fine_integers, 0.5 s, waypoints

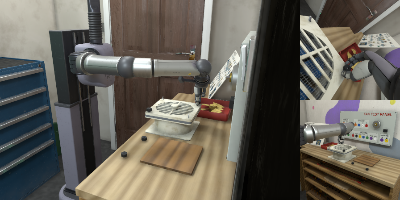R 597 -21 107, 0 0 -100, -13 99 0, 19, tips 13 23 105, 20 54 105, 5 54 105, -9 34 56. Base. Camera 778 -1035 463, -36 87 -33, 92 38 0
59720,-2143,10749,2119,-31322,-61,1890,1281,2273,10489,1961,5437,10550,537,5409,10548,-865,3399,5554,0,0,0

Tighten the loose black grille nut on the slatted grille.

59743,-2107,10708,-10647,-29568,6,81,1371,3577,10083,1881,4816,10352,499,4851,10260,-865,3400,5226,10,21,2
